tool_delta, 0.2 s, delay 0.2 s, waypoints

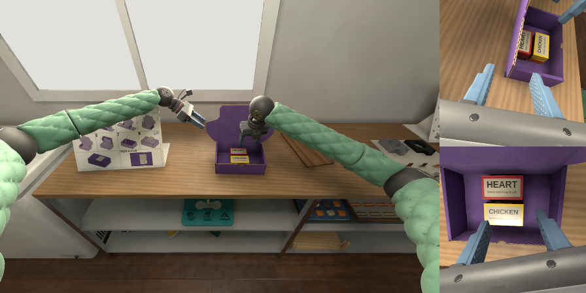R 132 501 620, -9 96 28, 98 3 20, 62. L -86 467 719, 77 64 -4, -2 -4 -100, 50. Base. Head 0 40. Camera 1478, 0 65 76, 100 0 0

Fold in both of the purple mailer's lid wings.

R523543458513504469483 L500500500500500500500 B500500500 E501500
